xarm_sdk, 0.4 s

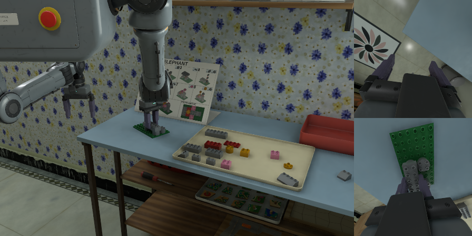R 550 -156 44, 0 0 -100, 69 -72 0, 30. L 447 125 130, 0 0 -100, 0 -100 0, 94. Base. Camera -779 -378 626, 92 7 -38, 8 -100 -1
right.set_servo_cartesian([550.4, -155.7, 44.4, 180.0, -0.2, 43.6])
right.set_gripper_position(274)
left.set_servo_cartesian([447.0, 125.3, 130.4, -180.0, 0.0, 0.0])
left.set_gripper_position(850)
base.move(0.0, 0.0, 0.0)

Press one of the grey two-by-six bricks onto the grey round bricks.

right.set_servo_cartesian([550.5, -155.7, 43.4, 180.3, 0.1, 43.6])
right.set_gripper_position(365)
left.set_servo_cartesian([445.9, 125.5, 130.8, -180.0, 0.0, 0.0])
base.move(0.1, 0.0, 0.0)
